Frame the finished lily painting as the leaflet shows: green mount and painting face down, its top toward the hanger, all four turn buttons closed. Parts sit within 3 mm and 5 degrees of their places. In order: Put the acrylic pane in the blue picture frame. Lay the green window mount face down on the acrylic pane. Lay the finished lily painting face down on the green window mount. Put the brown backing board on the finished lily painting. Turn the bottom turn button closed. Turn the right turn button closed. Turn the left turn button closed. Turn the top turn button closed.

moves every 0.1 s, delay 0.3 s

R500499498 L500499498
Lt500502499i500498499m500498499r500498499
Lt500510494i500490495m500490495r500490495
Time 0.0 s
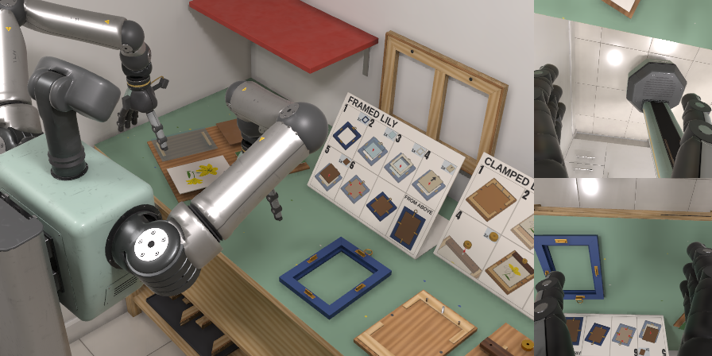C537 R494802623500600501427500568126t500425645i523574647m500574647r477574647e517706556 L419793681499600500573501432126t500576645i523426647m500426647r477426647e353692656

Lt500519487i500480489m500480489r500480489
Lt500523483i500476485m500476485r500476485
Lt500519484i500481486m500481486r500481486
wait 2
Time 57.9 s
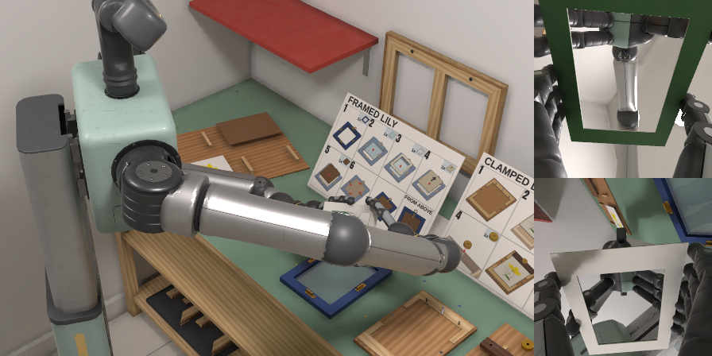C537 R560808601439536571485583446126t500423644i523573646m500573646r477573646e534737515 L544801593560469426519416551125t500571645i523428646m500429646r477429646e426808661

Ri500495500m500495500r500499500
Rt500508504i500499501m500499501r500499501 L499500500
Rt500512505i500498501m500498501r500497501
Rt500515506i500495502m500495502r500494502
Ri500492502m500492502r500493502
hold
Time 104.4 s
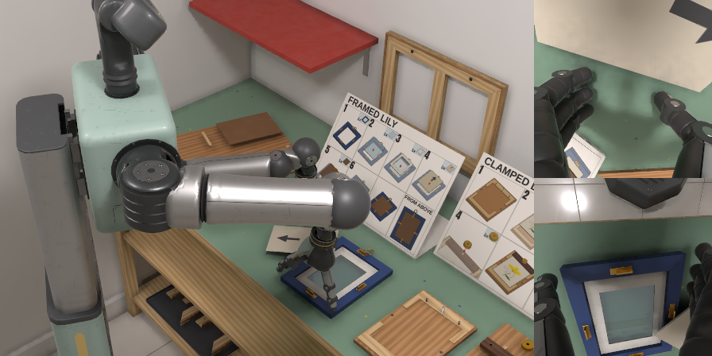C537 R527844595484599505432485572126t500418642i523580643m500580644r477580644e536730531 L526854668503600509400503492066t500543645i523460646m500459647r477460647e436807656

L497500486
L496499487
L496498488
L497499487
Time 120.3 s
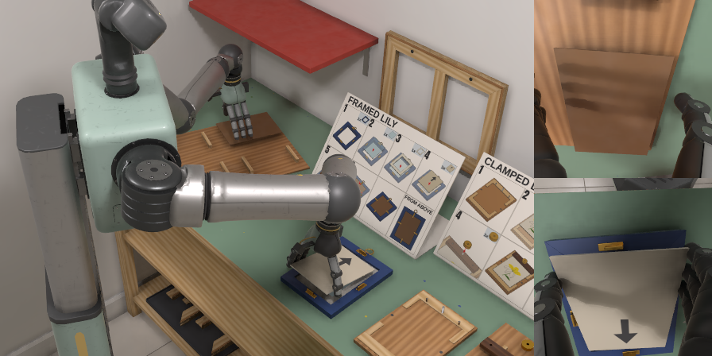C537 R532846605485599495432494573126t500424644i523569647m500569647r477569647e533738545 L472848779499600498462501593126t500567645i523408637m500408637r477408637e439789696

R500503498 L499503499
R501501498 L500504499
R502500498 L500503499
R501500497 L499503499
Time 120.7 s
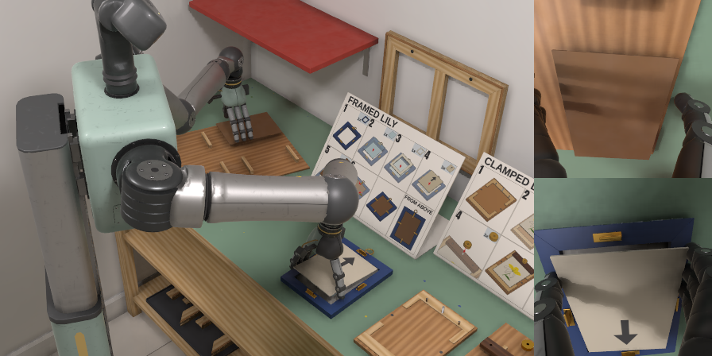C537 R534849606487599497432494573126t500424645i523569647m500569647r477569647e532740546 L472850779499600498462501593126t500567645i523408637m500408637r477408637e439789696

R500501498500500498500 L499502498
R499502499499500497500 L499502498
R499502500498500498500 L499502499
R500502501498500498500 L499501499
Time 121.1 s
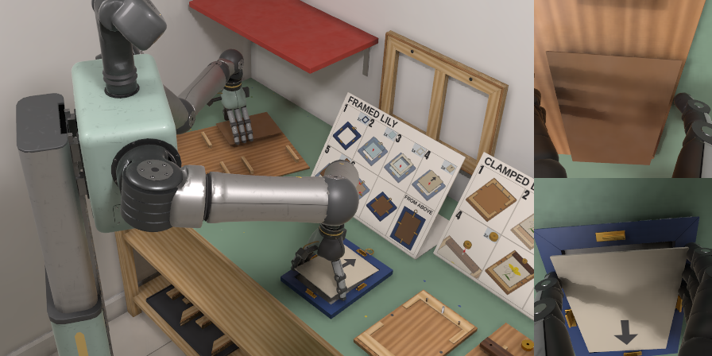C537 R535850606488599497432494573126t500424645i523569647m500569647r477569647e532740546 L472852779499600498462501593126t500567645i523408637m500408637r477408637e439788696

R501501501 L500501499
R502500501 L500502498
hold
R501499501 L499500498
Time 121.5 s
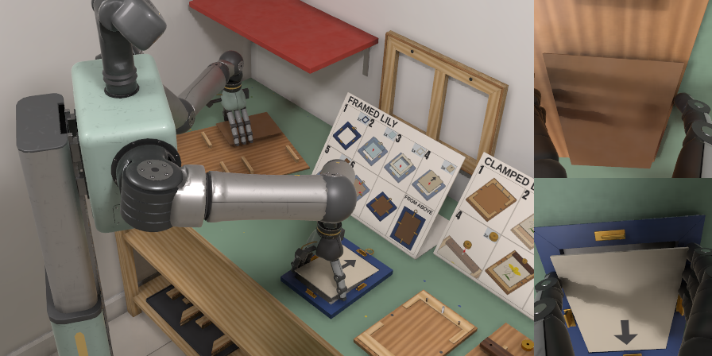C537 R535851607491599494431498573126t500424645i523569647m500569647r477569647e532741548 L472853779499600498462501593126t500567645i523408637m500408637r477408637e438788696

hold
hold
hold
Rt500505502i500496501m500498500r500498500
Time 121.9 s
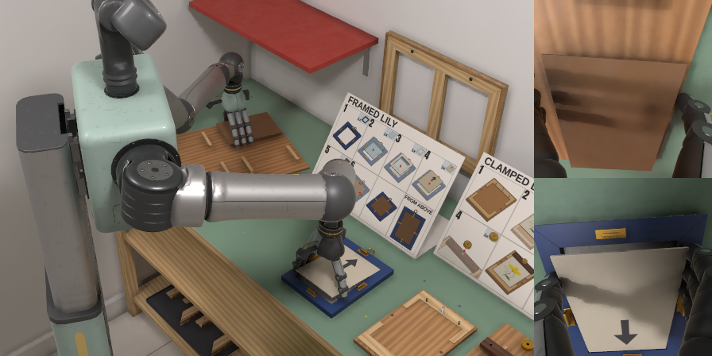C537 R536851607491599494432498573126t500424645i523569647m500569647r477569647e531741550 L472854779499600498462501593126t500567645i523408637m500408637r477408637e438789696

Rt500501500i500500501m500500501r500501500
R499498499t500499500i500501500m500501500
hold
R499497498t500499499i500501500m500501500r500501500
R499495498t500499499
R500490499t500495497i500506498m500506499r500506498
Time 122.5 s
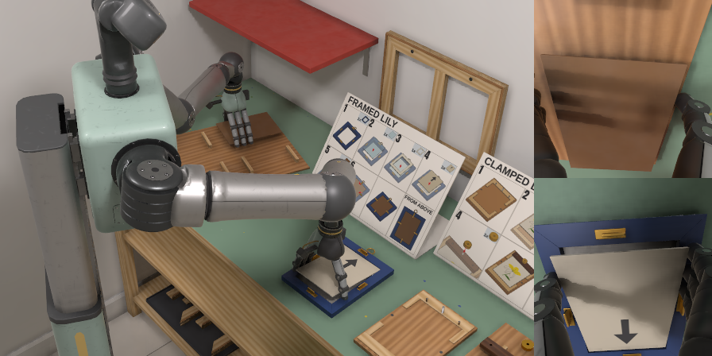C537 R536851607491599494432498573126t500423644i523571647m500571647r477570647e531741550 L472854779499600498462501593126t500567645i523408637m500408637r477408637e438789696

R500486499t500494497i500507497m500508497r500508497
R500481500502500497500t500497498i500507497m500507497r500507497
R501479500504500494500
R501482499504501494500r500502499e504486489
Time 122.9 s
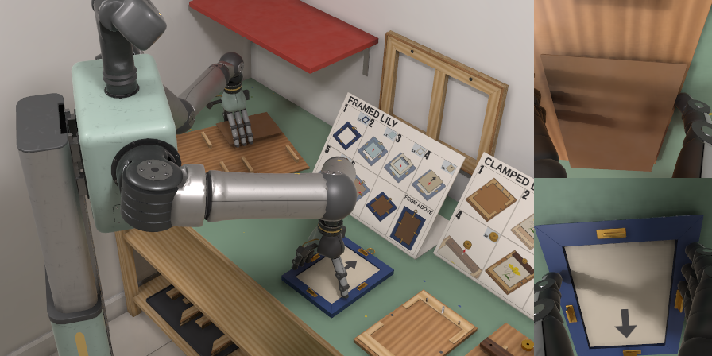C537 R536849607491599494431498573126t500421643i523573647m500573646r477572647e532740549 L472854779499600498462501593126t500567645i523408637m500408637r477408637e438789696

R500488499503501495500
R500493500
hold
R500499499
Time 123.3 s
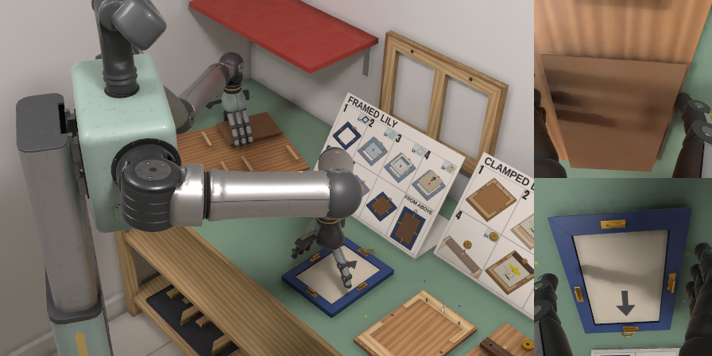C537 R537841608498600498432500573126t500418641i523580644m500580643r477579644e534734544 L472854779499600498462501593126t500567645i523408637m500408637r477408637e438788696

hold
Li500506504m500506504r500506504
Li500516509m500516509r500516509
Li500513507m500511506r500512507
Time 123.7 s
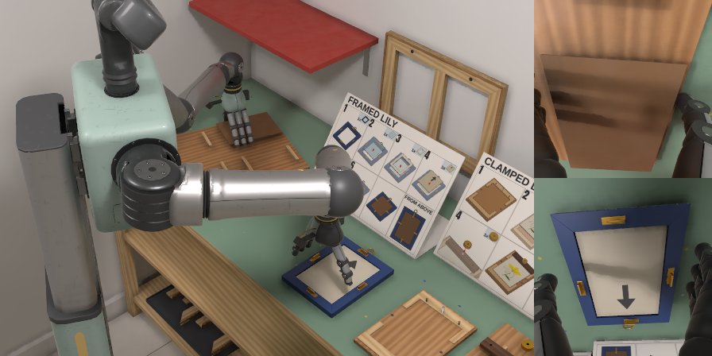C537 R537839608500600500432500573126t500418641i523580644m500580643r477579644e534733543 L472854779499600498462501593126t500567645i523408637m500408637r477408637e438788696

Li500509504m500507503r500508504
Li500505502m500504501r500504501
Lt500500499i500505501m500505501r500504501
Lt500503498i500506502m500506502
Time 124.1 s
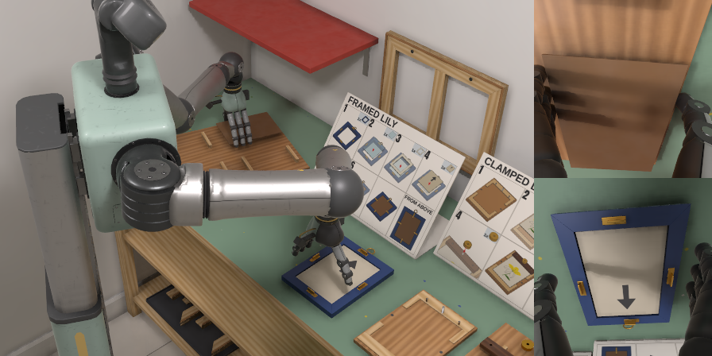C537 R537839608500600500432500573126t500418641i523580644m500580643r477579644e534733543 L472854779499600498462501593126t500567645i523419644m500419644r477419644e438788696

Lt500505497i500506502m500507502r500504501
Lt500504497i500508502m500508502r500505501
Lt500501498m500508502r500505501
Lt500497501i500506501m500508502r500506501
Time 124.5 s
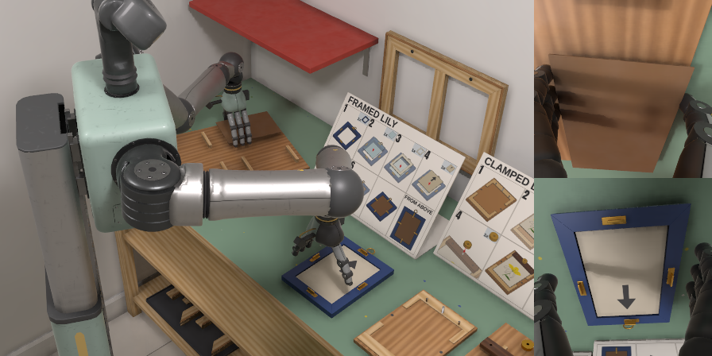C537 R537839608500600500432500573126t500418641i523580644m500580643r477579644e534733543 L472854779499600498462501593126t500570644i523424645m500424645r477423645e438788696

hold
hold
L499496499t500488505m500502500r500503501
L499492499t500479506i500503500m500503500r500505501
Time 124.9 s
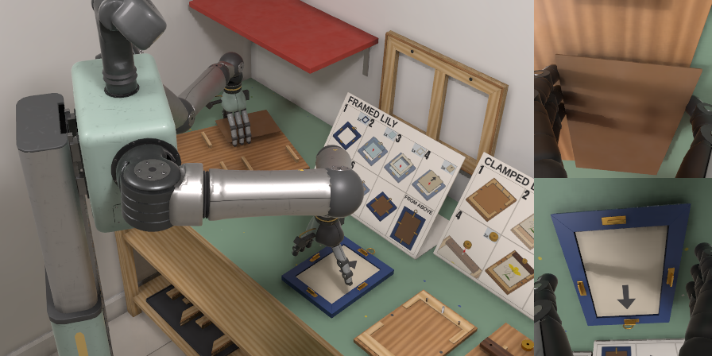C537 R537839608500600500432500573126t500418641i523580644m500580643r477579644e534733543 L472854779499600498462501593126t500574641i523430646m500430646r477429646e438788696

L499486499t500474507i500505500m500505500r500507501
L500482499t500474507i500508502m500508502r500509502
L500481499t500474506i500512503m500513503r500513503
L499484499t500474506i500515504m500516504r500517504
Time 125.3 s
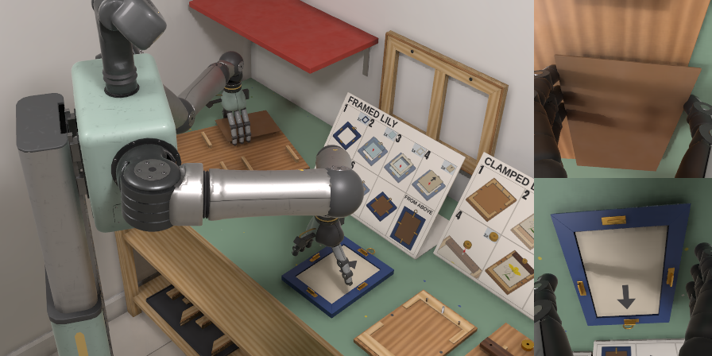C537 R537839608500600500432500573126t500418641i523580644m500580643r477579644e534733543 L472853779499600498462501593126t500573643i523430646m500430646r477430646e438788696

L499489499
hold
hold
hold
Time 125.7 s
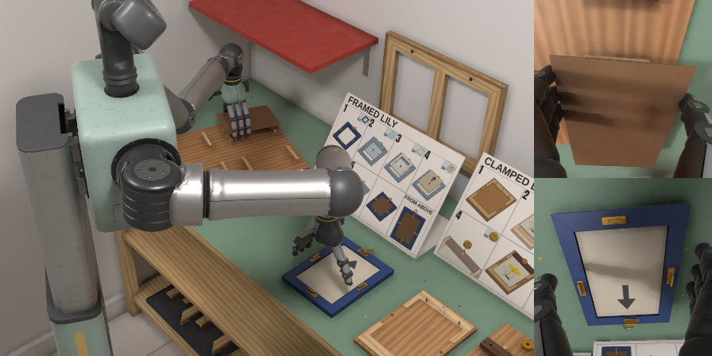C537 R537839608500600500432500573126t500418641i523580644m500580643r477579644e534733543 L472846779499600499462501593124t500570645i523428645m500428645r477428645e439788696

R499495498 L499498498
R500491498 L498497496
R503487496 L494497487501499499500
R506484493 L489498477502498498500
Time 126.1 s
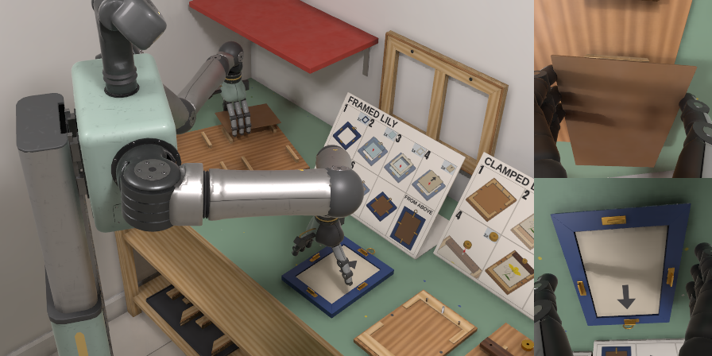C537 R537839608500600500432500573126t500418641i523580644m500580643r477579644e534733543 L472845779499600498462501593125t500571645i523429645m500429645r477429645e439788696

R514481485 L484499466503497497500
R522480477 L482499459504496497500
R526481474 L484497455504494497500
R527482474 L489495455504493498500
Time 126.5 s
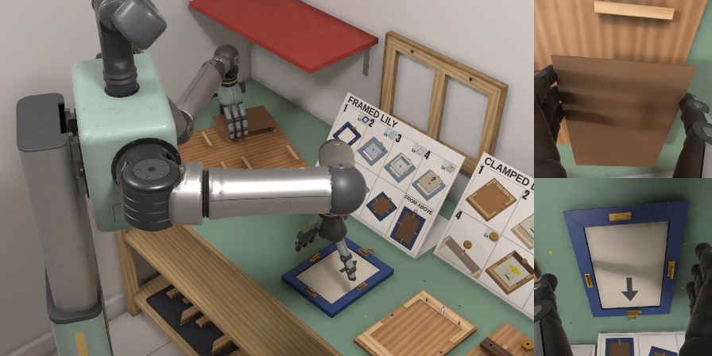C537 R539833606500600500432500573126t500418641i523580644m500580643r477579644e535730541 L469845772501600501460500592125t500571645i523429645m500429645r477429645e437793689

R528483474 L496491455503491499500
R528483474 L503487457503490499500
R528483473 L512484460504490499500e482509472
R528483473e499486486 L519483462504491498500e480506480
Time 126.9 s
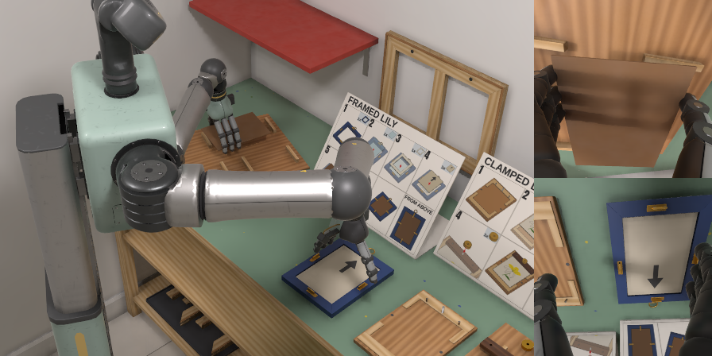C537 R551825595500600500432500573126t500418641i523580644m500580643r477579644e536724531 L464843753505600508452496588125t500571645i523429645m500429645r477429645e433805668

R528484474 L525485464505493497500e484504484
R527484474 L529488466505495496500e486503486
R528483473 L531492467506497494500
R528483474 L531494469506499492500
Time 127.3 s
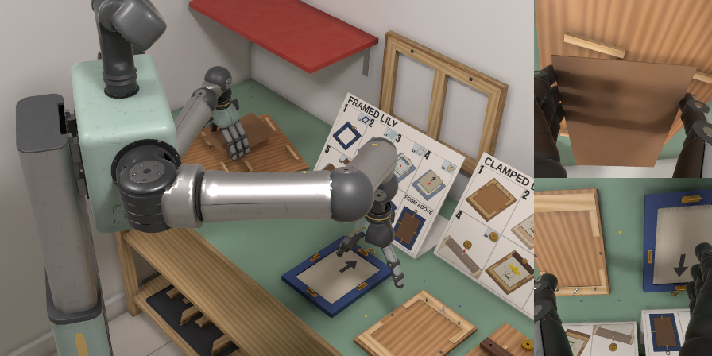C537 R564818584500600500432500573126t500418641i523580644m500580643r477579644e536718523 L471837736506599515439492579125t500571645i523429645m500429645r477429645e425809654

R527484474 L532497469507501490500
R527483474 L533499469508503489500
R527483474 L533501469508504488500
R526484475 L532502471507505488500
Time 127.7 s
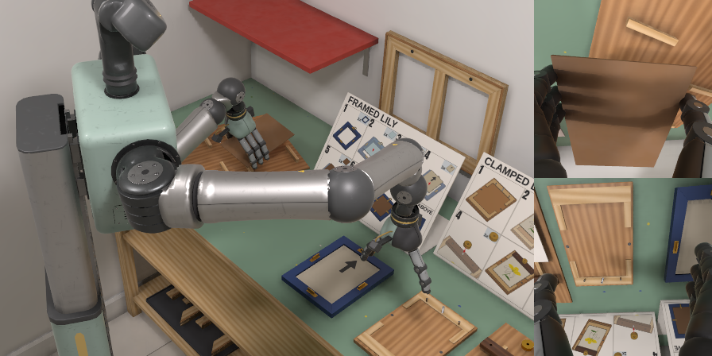C537 R577811573500600500432500573126t500418641i523580644m500580643r477579644e535714518 L485834722514596525435490576125t500571645i523429645m500429645r477429645e418810648

R523486478 L528503476506505489500
R519488483 L523503480505505490500
R513491489 L516502487504504493500
R507494492 L509501492502502496500
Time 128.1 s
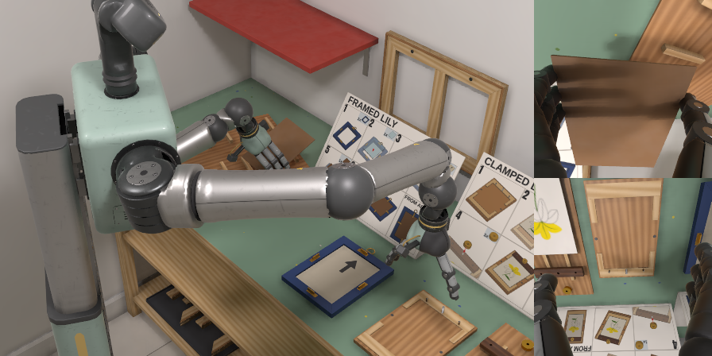C537 R589804561500600500432500573126t500418641i523580644m500580643r477579644e534711517 L500835708531589534438491578125t500571645i523429645m500429645r477429645e406809649

R502497496 L503501497501501498500
L500500499
L499499500500501499500
hold
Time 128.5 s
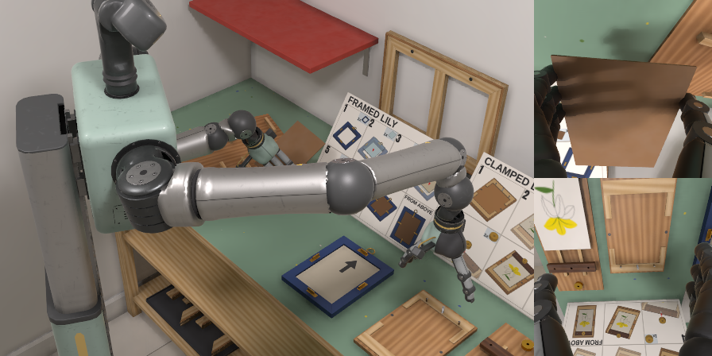C537 R594801557500600500432500573126t500418641i523580644m500580643r477579644e534710518 L506836703539584537441493580125t500571645i523429645m500429645r477429645e398806659

hold
hold
hold
hold
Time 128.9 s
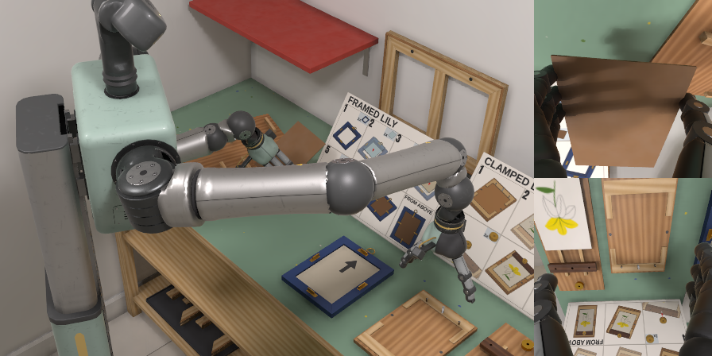C537 R594801557500600500432500573126t500418641i523580644m500580643r477579644e534710518 L506836703540584537441493581125t500571645i523429645m500429645r477429645e398806657

R498499500 L499500501
hold
hold
R499499500
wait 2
Le499497513
Le498495518
L498499500e500496515
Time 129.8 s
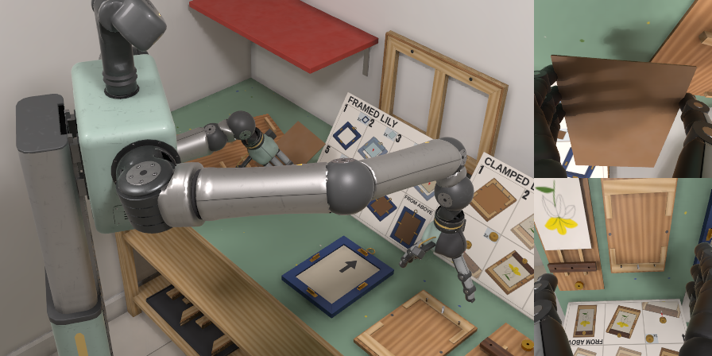C537 R594801557500600500432500573126t500418641i523580644m500580643r477579644e534710518 L506836704540584537441493581125t500571645i523429645m500429645r477429645e398806657

L499499499e503498513
Le504497514
L499499499499500500500e505496514
Le507496515
